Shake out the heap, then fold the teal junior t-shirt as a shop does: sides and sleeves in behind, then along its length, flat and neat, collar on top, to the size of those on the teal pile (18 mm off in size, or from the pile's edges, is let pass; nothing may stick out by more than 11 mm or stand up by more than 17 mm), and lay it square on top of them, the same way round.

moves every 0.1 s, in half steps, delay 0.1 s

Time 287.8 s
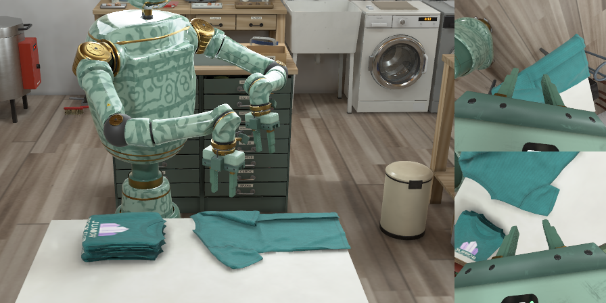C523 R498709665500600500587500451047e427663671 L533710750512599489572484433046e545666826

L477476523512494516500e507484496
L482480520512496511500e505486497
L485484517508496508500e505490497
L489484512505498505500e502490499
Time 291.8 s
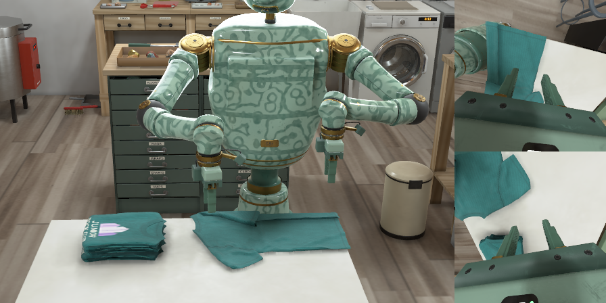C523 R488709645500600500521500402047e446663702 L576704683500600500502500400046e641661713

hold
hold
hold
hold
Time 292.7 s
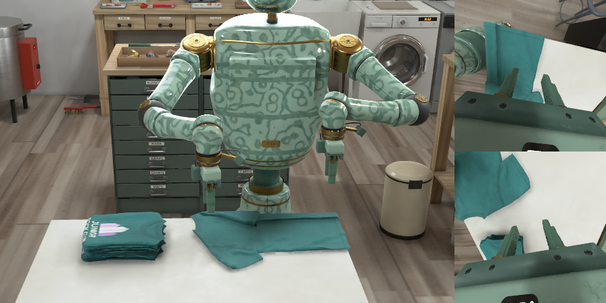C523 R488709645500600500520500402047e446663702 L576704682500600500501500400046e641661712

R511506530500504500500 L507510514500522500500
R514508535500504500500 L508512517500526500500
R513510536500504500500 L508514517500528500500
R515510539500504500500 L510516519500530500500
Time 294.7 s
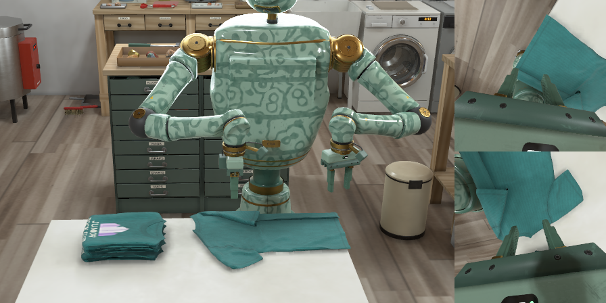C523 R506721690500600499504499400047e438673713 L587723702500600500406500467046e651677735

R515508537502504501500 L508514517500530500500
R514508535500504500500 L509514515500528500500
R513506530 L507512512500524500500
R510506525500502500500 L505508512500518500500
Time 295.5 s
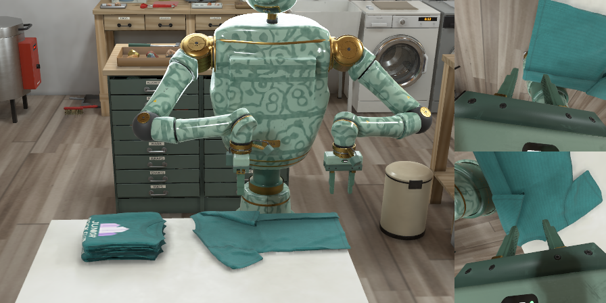C523 R511724702500600500499500400047e441675713 L590727707500600500400500497046e654679742

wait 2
R505512505500510500500 L499502496500492500500
R510526511500520500500e509524513 L498504491500484500500
R512530511500522500500 L499506487500478500500
R512528511500522500497 L500508485500476500500
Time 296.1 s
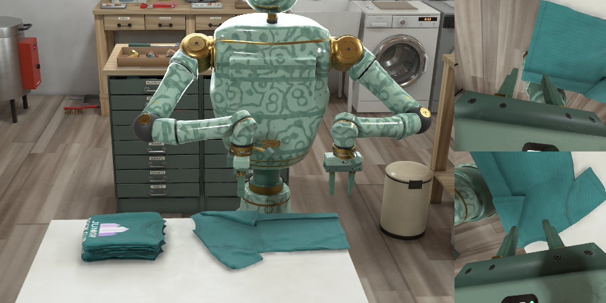C523 R512726703500600500492500400047e442678714 L589728706500600500400500492046e653679741

R512528511500520500500 L500510484500474500500
R512528511500520500500 L499510481500474500500
R512526511500520500500 L497512479500472500500e486512496
R512526511500518500500 L498514477500470500500e486514496
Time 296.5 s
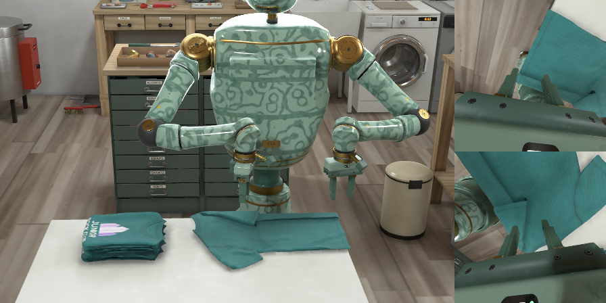C523 R514733705500600500477500403044e444682717 L589730703500600500404500473046e652680740

R510526509500518500500 L499516473498466499500e485512494
R508526508498516499497 L500518469498464499500e484510492
R508524508499516498500 L499518465500464500500e482512489
R508522508501514498500 L497520464500464500500
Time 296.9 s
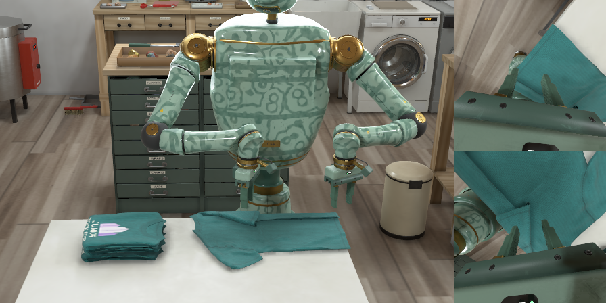C523 R516738707500600500465500406041e446685719 L589734697500600500413500451046e648683739

R506520508500512500500 L497520464498462499500
R507520506500512500500 L498520467498462499500
R504520507500510500500 L498520468498464499500
R505520505500510500497 L499518471498464499500
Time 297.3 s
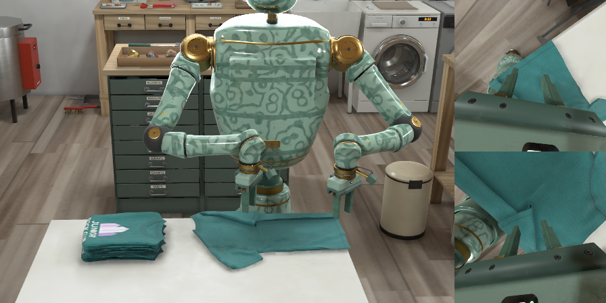C523 R518743709500600500456500410041e448688721 L588738689500600500430500429046e644685736

R505518503500508500500 L498518475500464500500
R503518503500506500500 L498518477500464500500
R501516504 L498518477498462499500
R501516502 L498516477498462499500
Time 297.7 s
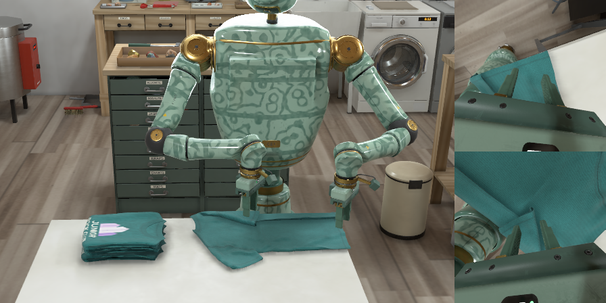C523 R519747709500600500450500413038e449690723 L588742683500600501451500413046e640687734

R500516500 L500516477500462500500
R500514500 L500518477500462500500
R499514502 L499518479498462499500
R499514502 L498516483498466499500
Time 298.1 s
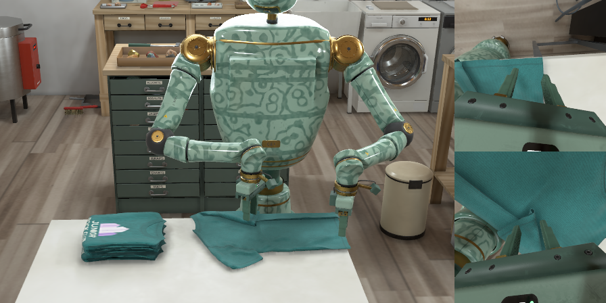C523 R519751709500600500450500413038e449691724 L588746678500600501478500402046e637689732

R500512500 L500516485500472500500
R500512500 L499516487500476500500
R500512500 L498514491500482500500
R500510500 L499512496498488499500
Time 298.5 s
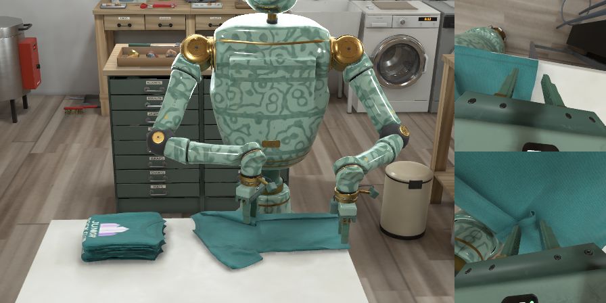C523 R519754709500600500450500413038e450692725 L587750675500600500500500400046e634690731

R499508502 L499512498
R499508502 L500512500
R499506502 L500512500
R500504500 L500510500
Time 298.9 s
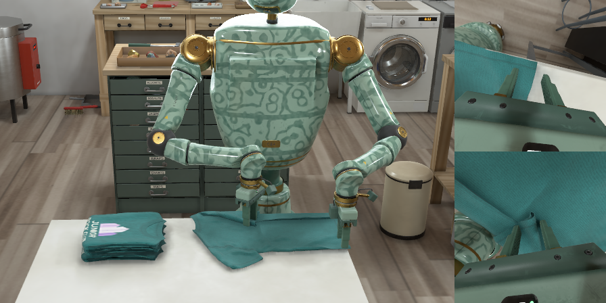C523 R519756710500600500450500413038e450693726 L587753674500600500506500400046e632691731

R500504500 L501508502
R500504500500502500500 L501508502
hold
hold
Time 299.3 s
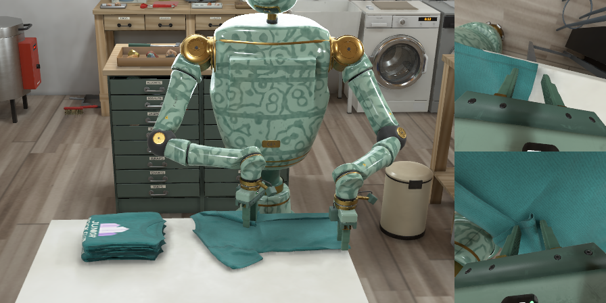C523 R519757710500600500449500414038e450693726 L587755674500600500505500400046e632692732

hold
R500500500500500500497 L500504500
R500500500500500500496 L500510500
L499512502e490508506
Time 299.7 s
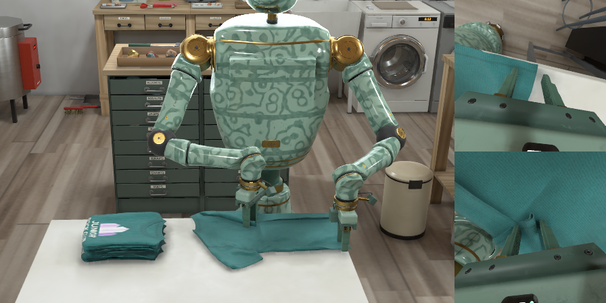C523 R519757710500600501449501414034e450693726 L587756674500600500505500400046e632692732

R500498500498500499494 L501510502
L501506502
R499500502 L499504502
hold
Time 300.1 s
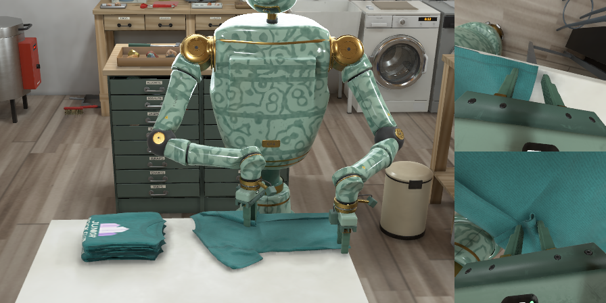C523 R519757710500600500449500414028e450693726 L588757674500600500505500400046e630693733

R500500500500500500493
hold
R500500500
hold
R500500500500500500494 L499504502500500500494
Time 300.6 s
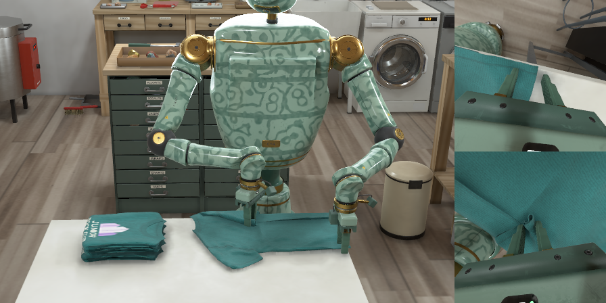C523 R519757710501600500449500414022e450693726 L588757674500600500505500400046e630693733

L500504506
R501498502500500500495 L500504508500500500491
L500504508
R501500502500500500496 L500504508500500500492
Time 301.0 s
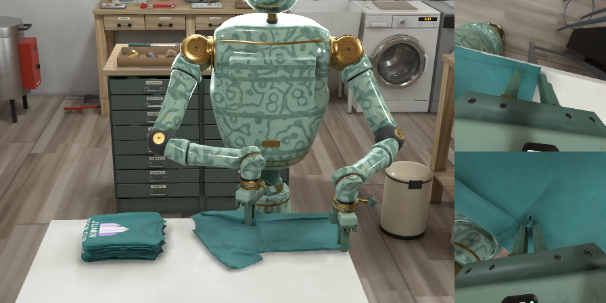C523 R519757710501600500449500414011e450693726 L588757675500600500505500400033e631693733

L500504508
L500504508500500500494
L499504510
L500504508500500500493
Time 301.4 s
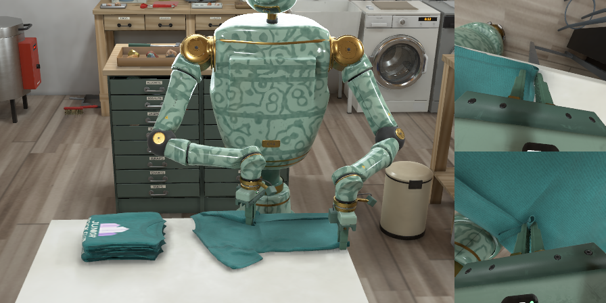C523 R519757710501600500449500414005e450693727 L587757676500600500506500400019e631693734

L500504508
L500504508500500500496
L499504510
R500498500 L500504508501500498495
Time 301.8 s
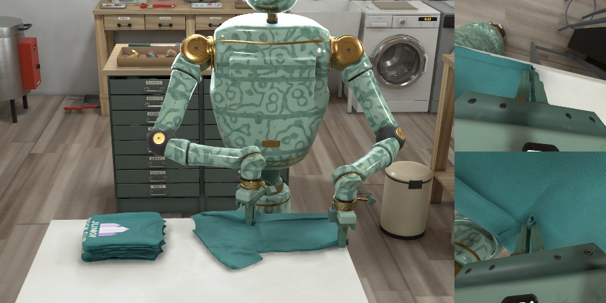C523 R519757710501600500449500414005e450693727 L587757678499600500505500400006e632693735

R500496500 L500504506
R498494499 L501504504500500500500
R499490498
R499488498
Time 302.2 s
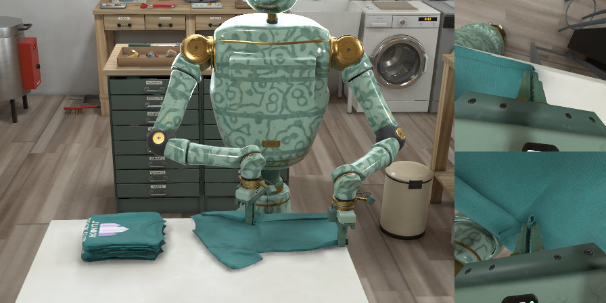C523 R519755710501600500449500414005e450693726 L587757678500600500506500400003e632693735

R497486497
R496488499
hold
hold
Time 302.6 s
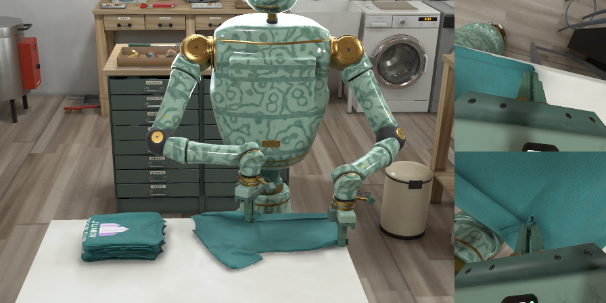C523 R518753710501600500449500414005e449692726 L587757678500600500506500400003e632693735

R500498500
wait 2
R495496497500504500500
R490492491500510500500
R488490489500514500500
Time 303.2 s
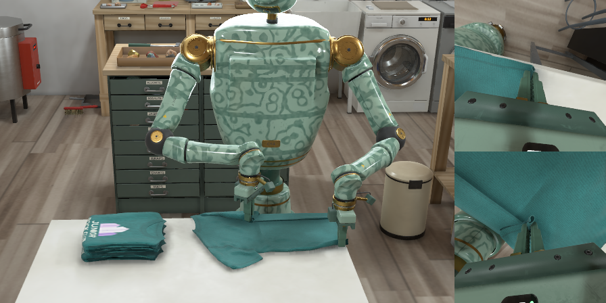C523 R518753709501600500447500415005e448692725 L587757678500600500506500400003e632693735

R487492488500514500500
R487494488499514502500
R487494488499514502500
R486496490500514500500
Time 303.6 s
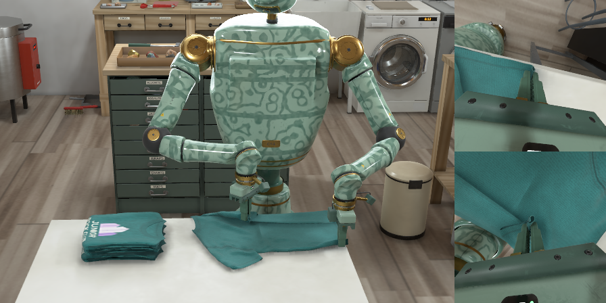C523 R515751707500600500439500421005e446691725 L587757678500600500506500400003e632693735

R484496490500514500500
R484498490500514500500
R484500490500514500500
R486502492502514501500
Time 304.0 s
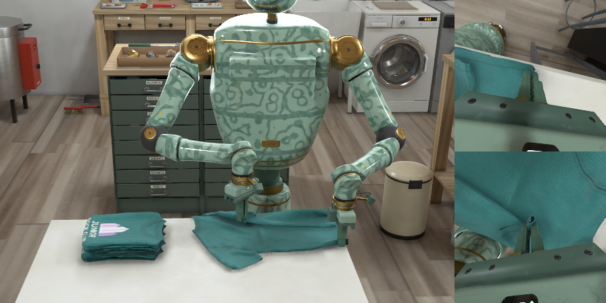C523 R512750704500600500431500428005e444690726 L587757678500600500506500400003e632693735

R486502492500514500500
R484504490500516500500
R482506491500514500500
R482506491500514500500
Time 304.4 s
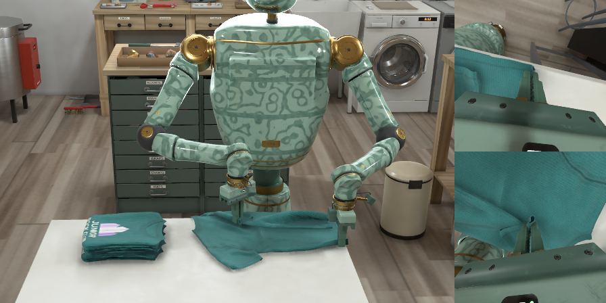C523 R508751702500600500423500436005e442689726 L587757678500600500506500400003e632693735

R483506494500514500500
R483508494500514500500
R484510492500514500500
R489506495
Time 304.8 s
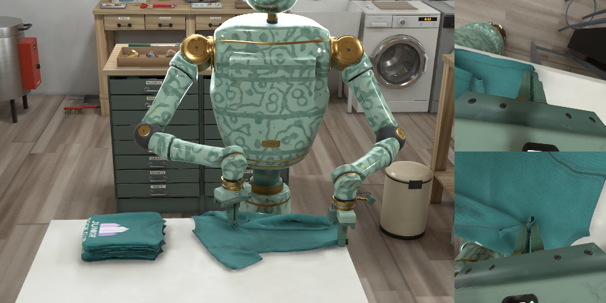C523 R504753700500600500417500445005e439688728 L587757678500600500506500400003e632693735

R496502499
hold
R500500500
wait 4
R500498500500502500505 L501504502500500500510
L501504496
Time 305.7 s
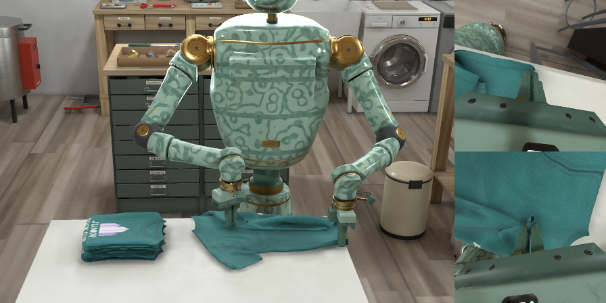C523 R504754700500600500416500446005e439688729 L587757678500600500506500400003e632693735

R500500500499500502510 L503504490501500498523
L502504486
R500500500500500500510 L502502486500500500514
R502498501 L501502488
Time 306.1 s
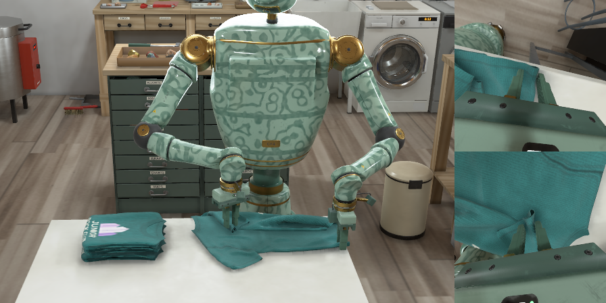C523 R503754700500600500416500446020e439688728 L587757677500600500506500400026e631693734

R502496501 L501500490
R500492500 L500496492
R500486500500500500503 L500488494
R500478500 L499480496
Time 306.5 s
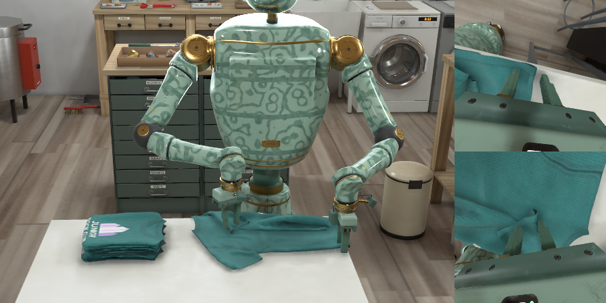C523 R504752700500600500416500446033e438688728 L587757674500600501506501400040e630692732

R499472502 L501474496498500499504
R499468502 L499472498
R500466500500500500503 L499474498
R500470500 L498480499
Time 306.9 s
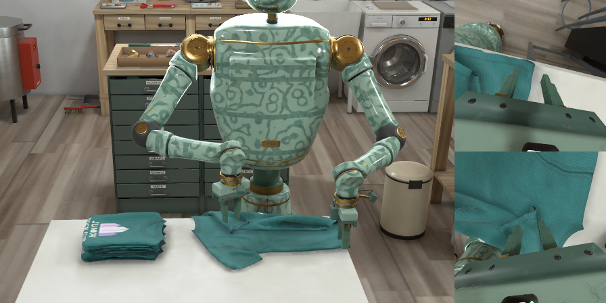C523 R504747700500600500416500446033e437686727 L587752673500600500506500400044e632691732

R500476500 L497484503
R502482501e501498496 L496484509
R501484502e502500499 L494484515
R505486505500498500500 L493486519502502501500
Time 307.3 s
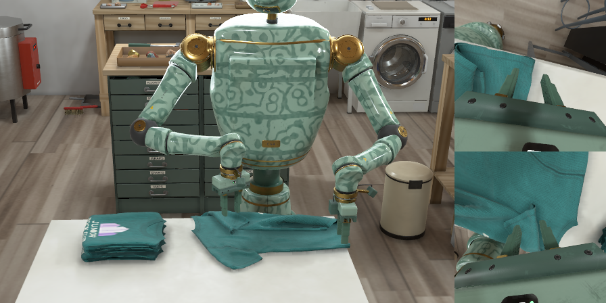C523 R504742700500600500416500446036e437685725 L587748674500600499506499400044e633690731

R507488504 L493488521
R511488507500496500500 L492488525500502500500
R511488507 L491486529
R512490509500496500500 L487488534500502500500
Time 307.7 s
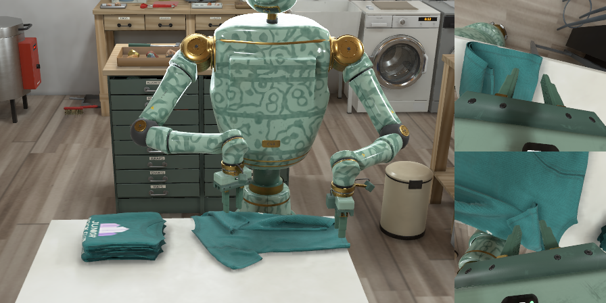C523 R505739701500600500417500445036e437684724 L585746678500600500504500400044e634690732

R514490510500494500500 L484490537
R516492510499494502500 L486490540502504501500
R518492511500494500500 L487490542502504501497
R519494513500494500500 L486492546
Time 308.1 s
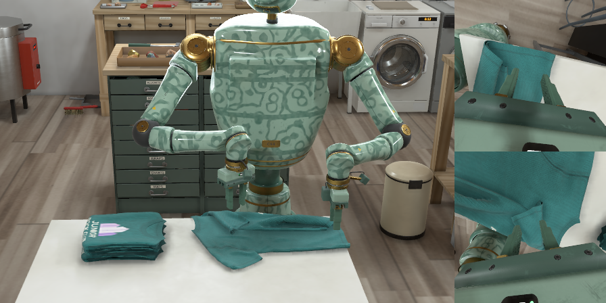C523 R508737703500600500419499442036e440684722 L582743686500600500503500400044e637690735

R519494513500494500500 L483494549500502500500
R521496514500492500500 L480496553500504500500e503510521
R522496512500492500500 L483496549
R514498508 L490498532
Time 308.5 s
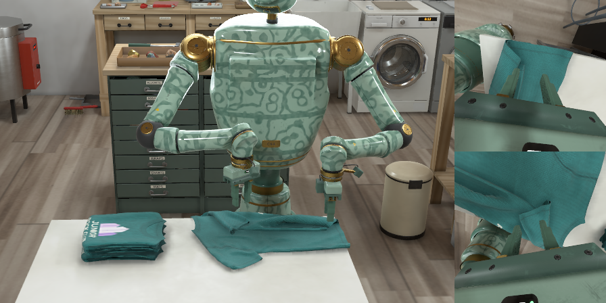C523 R512736706500600500422500438036e443685721 L579742696500600500500500400041e638691739

hold
L498500501
hold
R495500495500500500503 L501500498
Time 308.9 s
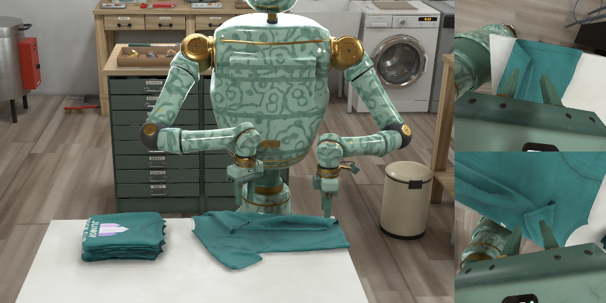C523 R514736706500600500423500436036e444685720 L578742700500600500500500400041e639692740

R480504464500504500500 L510502478
R462510430500508500503 L518506455500498500503
R454512416501508498500 L520510445
R454512416501508498500 L520510447500496500500
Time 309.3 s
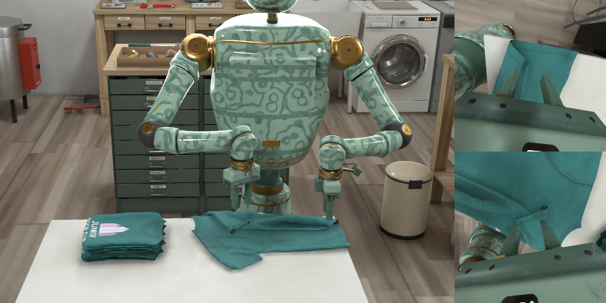C523 R510737699500600500421500439040e442684720 L579742696500600500500500400044e638691739

R460512424500508500500 L519508451
R462514430500508500503e501498498 L518508455
R465514435500506500500 L517510457500498500500
R468516440498506499500 L514510460498496499500
